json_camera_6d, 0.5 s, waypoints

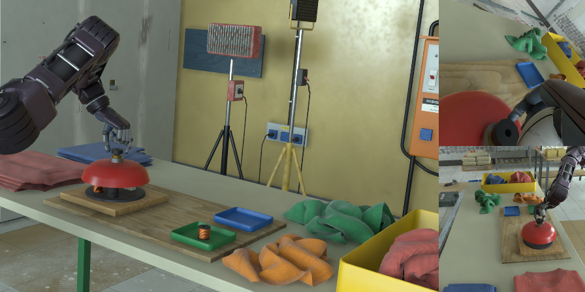R -276 8 1585, -8 98 20, 99 10 -12, 22, tips 13 15 105, 13 64 105, 5 36 62, -8 33 55, -18 33 50. Base. Camera 505, 7 -98 -20
{"arm": {"position": [-0.276, 0.008, 1.585], "rotation": [0.134, -0.191, 0.972, 0.988, 0.103, -0.115], "gripper": 0.022, "thumb": [0.013, 0.015, 0.105], "index": [0.013, 0.064, 0.105], "middle": [0.005, 0.036, 0.062], "ring": [-0.008, 0.033, 0.055], "little": [-0.018, 0.033, 0.050]}, "base": [0.000, 0.000, 0.000]}

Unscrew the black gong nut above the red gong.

{"arm": {"position": [-0.276, 0.009, 1.585], "rotation": [0.078, -0.199, 0.977, 0.994, 0.087, -0.061], "gripper": 0.001, "thumb": [0.013, 0.024, 0.105], "index": [0.013, 0.056, 0.105], "middle": [0.005, 0.036, 0.062], "ring": [-0.008, 0.034, 0.054], "little": [-0.017, 0.033, 0.050]}, "base": [0.000, 0.000, 0.000]}
